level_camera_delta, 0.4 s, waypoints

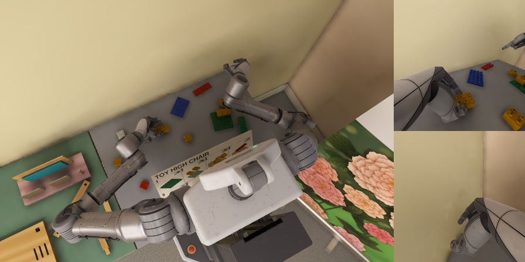R 205 1224 759, -41 73 55, 80 0 60, 26, tips 14 21 134, 16 80 135, 7 47 80, -11 43 71. L -122 1306 463, 63 77 12, 18 0 -98, 13, tips 15 -29 134, 18 -70 135, 7 -47 70, -11 -45 62. Base. Camera 1335, 3 94 33, 100 -4 0

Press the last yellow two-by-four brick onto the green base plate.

R500500500500499499499t500500500i500500500m500500500r500500500 L462441506501477496487t505463484i505536483m500500498r500498498 B500500500
